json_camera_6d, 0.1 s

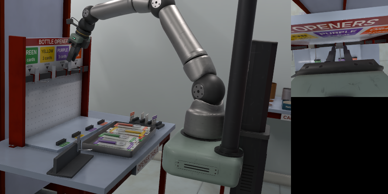R -342 -177 1629, -46 83 31, 33 -17 93, 25. Base. Camera 1279, 7 -98 -19
{"arm": {"position": [-0.342, -0.177, 1.629], "rotation": [-0.824, -0.531, 0.199, 0.331, -0.165, 0.929], "gripper": 0.025}, "base": [0.000, 0.000, 0.000]}

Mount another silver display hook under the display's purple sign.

{"arm": {"position": [-0.346, -0.173, 1.632], "rotation": [-0.818, -0.540, 0.196, 0.330, -0.163, 0.930], "gripper": 0.000}, "base": [0.000, 0.000, 0.000]}
